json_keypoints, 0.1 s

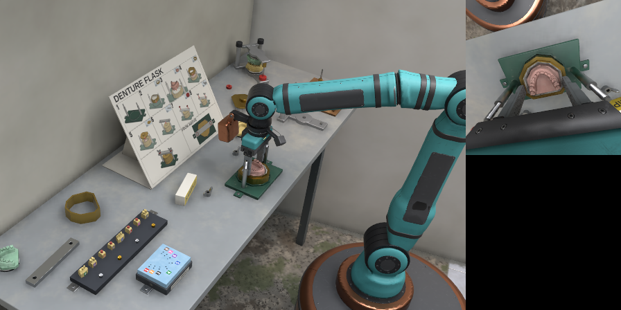R 424 291 54, 0 0 -100, -28 96 0, 74. Camera -508 1388 1142, 55 -59 -59, -69 -72 8
{"arm": {"points": [424.6, 291.4, 174.2, 437.6, 246.3, 54.3, 411.2, 336.0, 54.1]}}

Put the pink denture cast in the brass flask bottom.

{"arm": {"points": [424.8, 291.9, 212.0, 437.9, 246.4, 92.2, 411.4, 336.1, 91.8]}}
